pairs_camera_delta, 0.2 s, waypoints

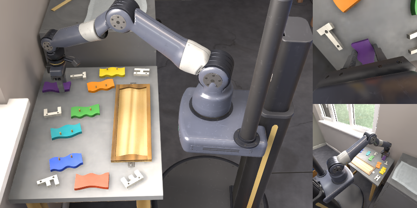R -392 -79 1579, 0 72 70, 3 70 -72, 51. Base. Camera 1921, 0 -71 -70

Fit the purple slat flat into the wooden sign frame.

position x=+0 y=-3 z=-3 rotation rx=+0.0 ry=+0.3 rz=-0.3 grip=-10 | base forward=+0 left=+0 turn_left=+0.0
